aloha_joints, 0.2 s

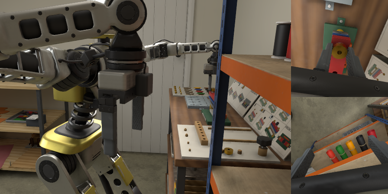R joints 28 104 -8 121 -69 101 -151, 291 -391 220, 0 0 -100, 0 100 0, 110. L joints 118 85 -112 89 -88 96 105, 381 517 137, 0 0 -100, 98 20 0, 28. Torso joints 346. Base. Camera 464 -788 399, -31 92 -24, 94 33 2
[2.062, 1.478, -1.957, 1.553, -1.528, 1.674, 1.836, 0.26, 0.483, 1.809, -0.135, 2.117, -1.199, 1.758, -2.633, 1.00, 0.346, 0.000, 0.000, 0.000]

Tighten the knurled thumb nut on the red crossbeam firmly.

[2.100, 1.475, -1.997, 1.552, -1.523, 1.673, 1.313, 0.00, 0.481, 1.811, -0.132, 2.116, -1.196, 1.757, -2.635, 1.00, 0.345, 0.000, 0.000, 0.000]
